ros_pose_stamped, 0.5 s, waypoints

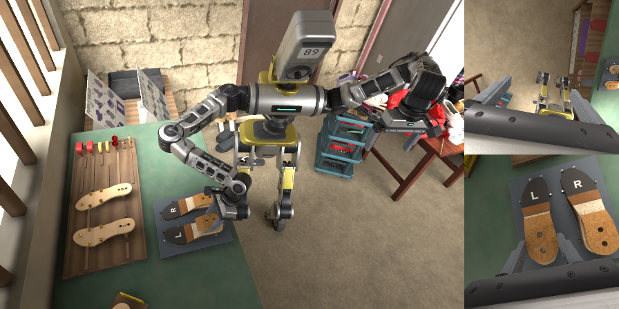R 441 -284 867, 12 -45 -88, -97 -25 0, 57. L 412 231 1230, 0 0 -100, 0 -100 0, 110. Base. Camera 983 -289 1787, -69 7 -72, 4 100 6
right_pose: {position: {x: 0.4414, y: -0.2843, z: 0.8670}, orientation: {x: 0.768, y: -0.593, z: 0.192, w: 0.148}}
right_gripper: {position: 0.0567}
left_pose: {position: {x: 0.4121, y: 0.2309, z: 1.2299}, orientation: {x: 1.000, y: 0.000, z: 0.000, w: 0.000}}
left_gripper: {position: 0.1100}
base: {forward: 0.0000, left: 0.0000, turn_left: 0.000}

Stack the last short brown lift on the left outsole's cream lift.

right_pose: {position: {x: 0.4408, y: -0.2710, z: 0.8556}, orientation: {x: 0.770, y: -0.590, z: 0.193, w: 0.147}}
right_gripper: {position: 0.0508}
left_pose: {position: {x: 0.4120, y: 0.2307, z: 1.2299}, orientation: {x: 1.000, y: 0.000, z: 0.000, w: 0.000}}
